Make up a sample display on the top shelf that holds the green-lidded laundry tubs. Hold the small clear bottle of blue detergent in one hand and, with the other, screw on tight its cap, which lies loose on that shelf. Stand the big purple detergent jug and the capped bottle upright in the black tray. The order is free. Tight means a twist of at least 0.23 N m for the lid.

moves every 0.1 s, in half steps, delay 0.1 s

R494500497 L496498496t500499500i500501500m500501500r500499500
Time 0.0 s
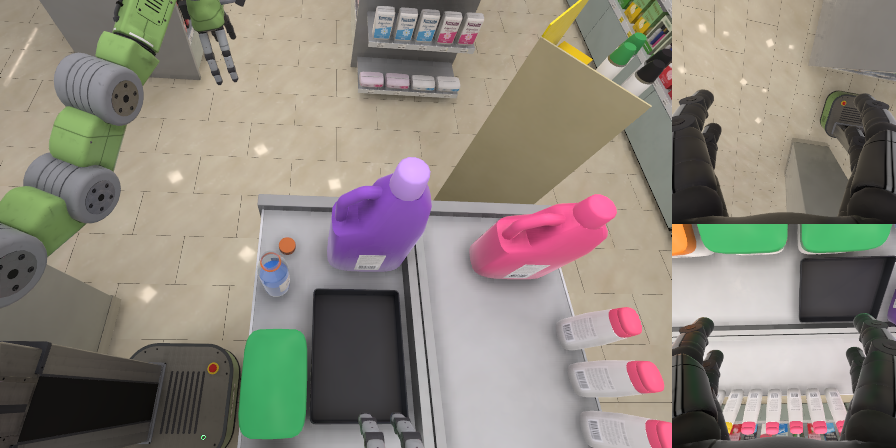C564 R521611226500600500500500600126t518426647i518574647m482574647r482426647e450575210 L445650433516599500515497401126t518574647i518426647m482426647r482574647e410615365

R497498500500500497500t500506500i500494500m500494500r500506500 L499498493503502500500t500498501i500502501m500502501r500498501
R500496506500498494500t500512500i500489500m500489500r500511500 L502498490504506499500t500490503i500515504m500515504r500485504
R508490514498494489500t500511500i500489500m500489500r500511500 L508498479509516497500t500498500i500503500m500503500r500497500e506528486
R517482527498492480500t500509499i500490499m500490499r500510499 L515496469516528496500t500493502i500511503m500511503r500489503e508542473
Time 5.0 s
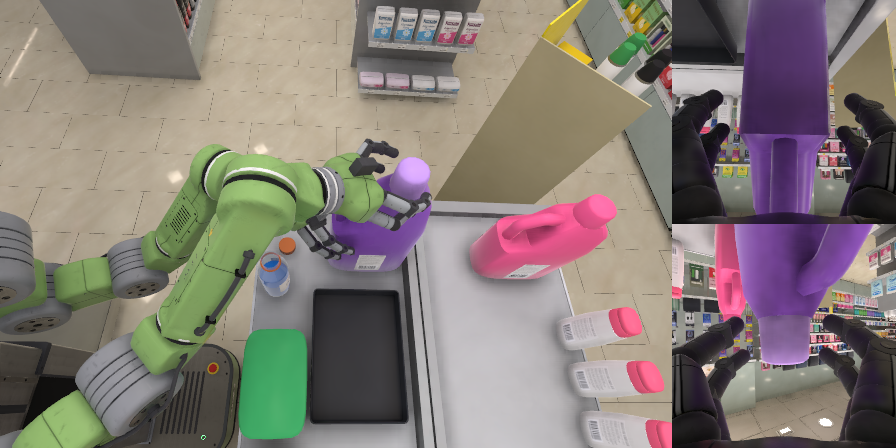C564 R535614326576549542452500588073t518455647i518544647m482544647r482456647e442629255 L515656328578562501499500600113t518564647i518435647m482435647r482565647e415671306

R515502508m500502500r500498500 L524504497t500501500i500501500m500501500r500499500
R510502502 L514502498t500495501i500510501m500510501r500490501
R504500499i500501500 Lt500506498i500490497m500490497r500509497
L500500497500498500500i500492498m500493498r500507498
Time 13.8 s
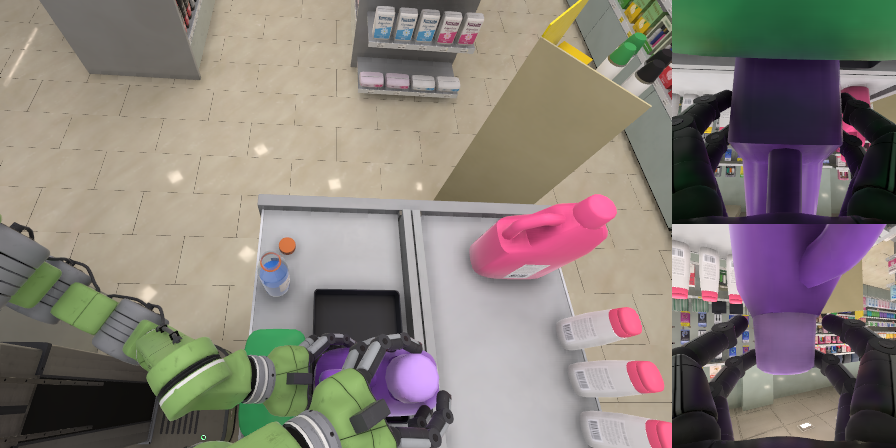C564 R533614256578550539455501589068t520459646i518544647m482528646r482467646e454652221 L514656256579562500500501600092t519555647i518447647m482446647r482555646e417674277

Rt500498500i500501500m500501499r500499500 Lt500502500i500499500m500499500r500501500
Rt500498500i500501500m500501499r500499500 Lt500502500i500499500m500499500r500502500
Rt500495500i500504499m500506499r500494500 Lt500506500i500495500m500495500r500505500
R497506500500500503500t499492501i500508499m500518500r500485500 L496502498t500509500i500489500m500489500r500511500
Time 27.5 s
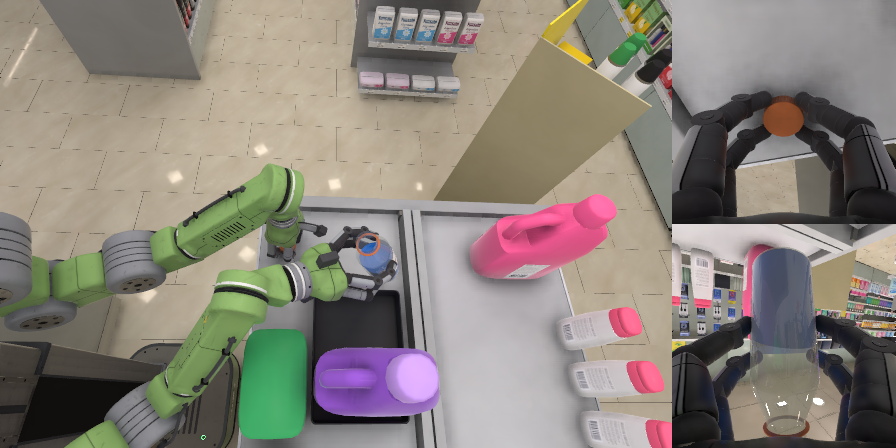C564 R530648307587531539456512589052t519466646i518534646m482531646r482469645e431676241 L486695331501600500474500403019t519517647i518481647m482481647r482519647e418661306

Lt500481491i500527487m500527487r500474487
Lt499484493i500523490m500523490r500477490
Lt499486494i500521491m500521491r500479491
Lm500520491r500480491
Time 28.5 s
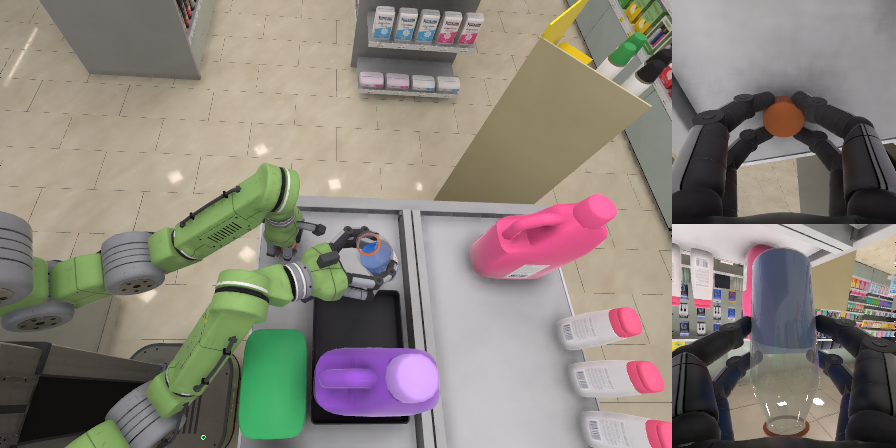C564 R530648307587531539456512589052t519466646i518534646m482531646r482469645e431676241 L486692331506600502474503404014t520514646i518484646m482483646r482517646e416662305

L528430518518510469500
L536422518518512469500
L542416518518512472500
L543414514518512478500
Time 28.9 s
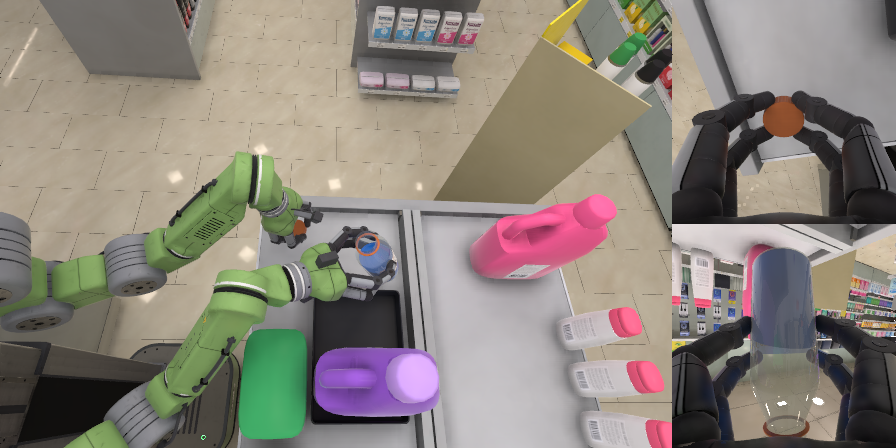C564 R529648307587531539456512589052t519466646i518534646m482531646r482469645e431676241 L493677336528595512470521407014t520514646i518484646m482483646r482517646e418664306

L541410508518512484500
L537408501516512488500
L534406496514512492500
L531406490513510493500
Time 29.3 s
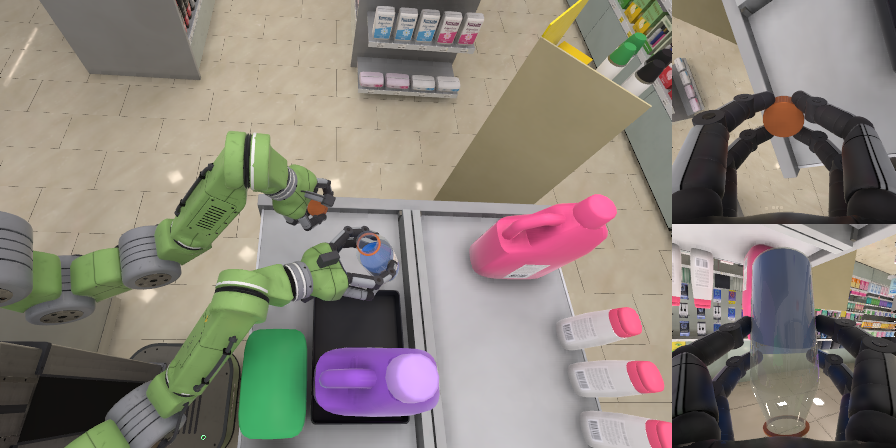C564 R530648307587531539456512589052t519466646i518534646m482531646r482469645e431676241 L503658339541589521465536414014t520514646i518484646m482483646r482517646e426657308

L529408484510510493500t498487494i501520491m501520491r501480491
L526410475506510495500
L527410464503508494500
L524414453500506494500t499486494i501521491m501520491r501480491
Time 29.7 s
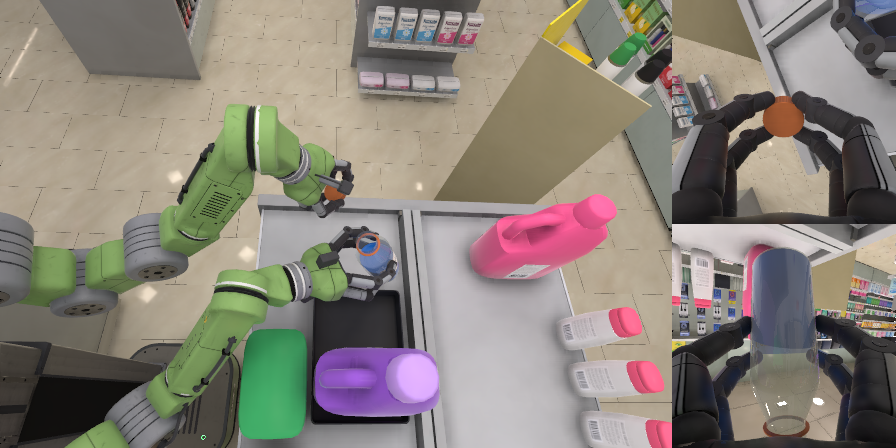C564 R530648307587531539456512589052t519466646i518534646m482531646r482469645e431676241 L510641337545586524460543419014t519514646i518484646m482483646r482517646e433643307

Ri501449475m501452475r501546479 L522424438495506494500i501521491m501521491r501479491
Ri501449475m501452475r501546479 L517438427492506494500
Ri501450475m501453475r501546479 L510454420487504495500i501521491m501521491r501479491
Ri501450475m501453475r501546479 L506476418485504498500i501521491m501521491r501480491
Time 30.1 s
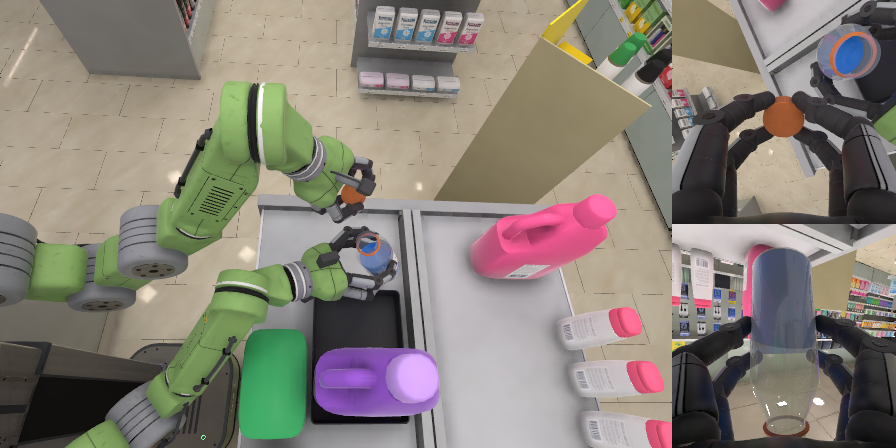C564 R530648307587531539456512589052t519466646i518534646m482531646r482469645e431676241 L516622323549585519458542420014t519514646i518484646m482483646r482517646e438629303

Ri501450475m501453475r501546479 L501496425486502500500i501521491m501520491r501480491
Ri501450476m501453476r501546479 L499506443490502501500i501521491m501520491r501480491
L498508463493502501500i501521491m501520491r501480491
L496504481i501521491m501520491r501480491
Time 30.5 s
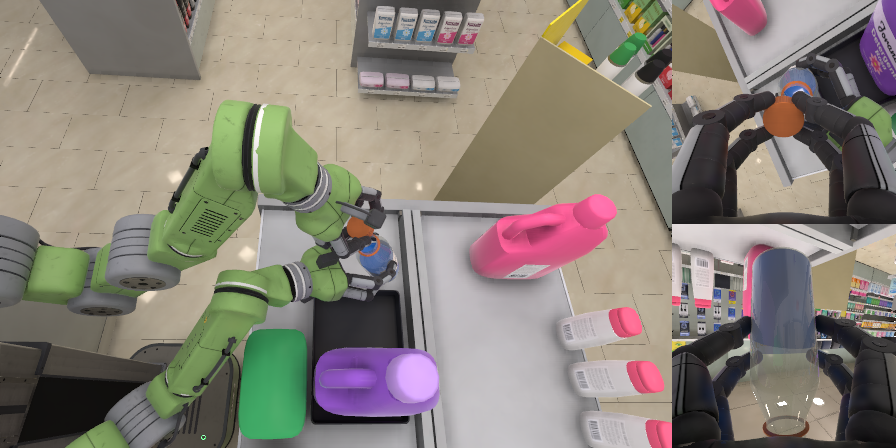C564 R530648307587531539456512589052t519466646i518534646m482531646r482469645e431676241 L518620308550586510456534417014t519514646i518484646m482483646r482517646e438626298

Ri501450476m501453476r501546479 L496500493i501521491m501520491r501480491
Ri501450476m501453476r501546480 Li501521491m502520491r501480491
Ri501450476m501453476r501546480 Li502521491m502520491r502480491
Ri501450476m501453476r501546480 Li502521491m502520491r502480491
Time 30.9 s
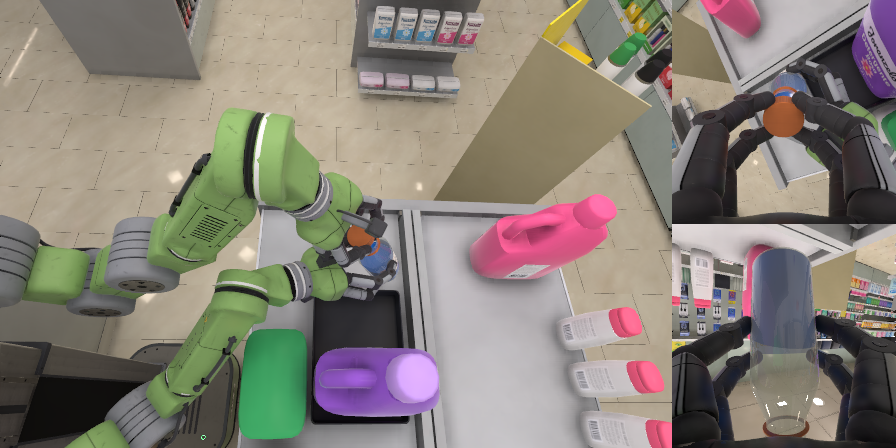C564 R530648307587531539456512589052t519466646i518534646m482531646r482469645e431676241 L518621306550587508456533417014t519514646i518484646m482483646r482517646e438627297

Ri501450476m501453476r501546479 Li502521491m502520491r502480491
Ri501450476m501453476r501546479 L496498496i502521491m502520491r502480491
Ri501450476m501453476r501546479 L493498496t498486494i502521491m502520491r502480491
Ri501450476m501453476r501546480 Li502521491m502520491r502480491
Ri501450476m501453476r501546480 Li502521491m502520491r502480491
Ri501450476m501453476r501546480 Li502521491m502521491r502480491
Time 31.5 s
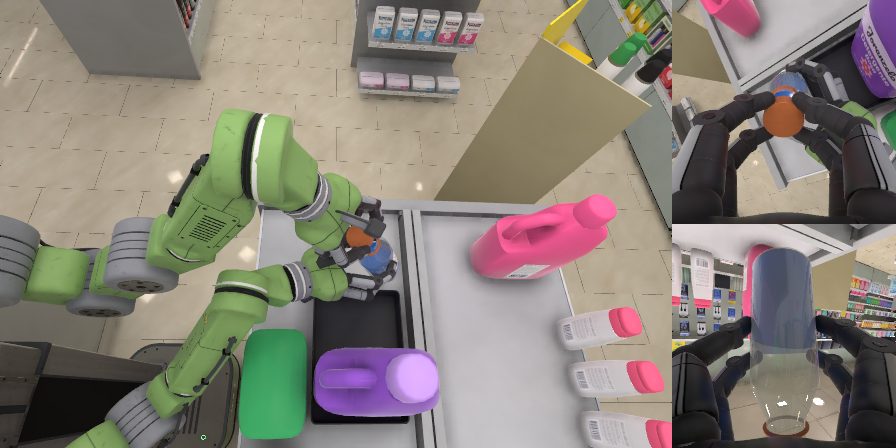C564 R530648307587531539456512589052t519466646i518534646m482531646r482469645e431676241 L518621306550586508456533417014t519514646i518484646m482483646r482517646e438627297

Ri501450476m501453476r501546480 Li502521491m502521491r502480491
Ri501450476m501453476r501546480 L500504497497502500500i502521491m502521491r502479491
Ri501450476m501453476r501546480 L507512499490504501500i502521491m502521491r502479491
Ri501450476m501453476r501546480 L508516500490504501500i502521491m502521491r502480491
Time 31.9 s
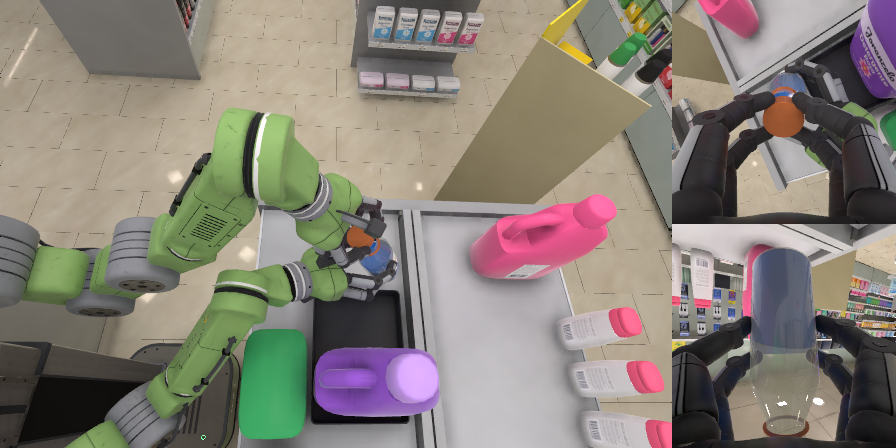C564 R530648307587531539456512589052t519466646i518534646m482531646r482469645e431676241 L518622305550587507455532417014t519514646i518484646m482483646r482517646e438627297

Ri501450476m501453476r501546480 L504512502i502521491m502521491r502480491
Ri501450476m501453476r501546480 L503508497i502521491m502521491r502480491
Ri501450476m501453476r501546480 L503502494i502521491m502521491r502480491
Ri501450476m501453476r501546480 L504502493500500506500i502521491m502521491r502480491
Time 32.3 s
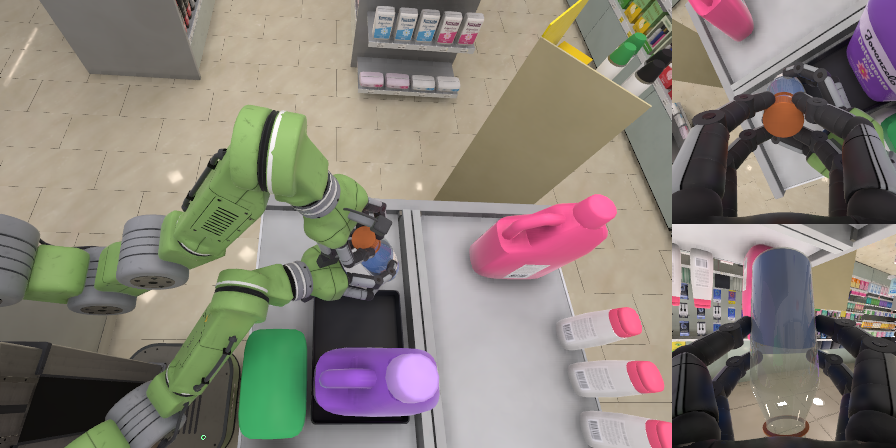C564 R530648307587531539456512589052t519466646i518534646m482531646r482469645e431676241 L520625306549587502454528416014t519514646i518484646m482483646r482517646e440629299

Ri501450476m501453476r502546479 L503502494502498514500i502521491m502521491r502479491
Rt499536486i501450476m501453476r502546479 L502502496505496520500i502521491m502521491r502479491
Ri501450476m501453476r502546479 L502504496506496521500i502521491m502521491r502479491
Ri501450476m501453476r502546479 L500502497504498516500i502521491m502521491r502479491
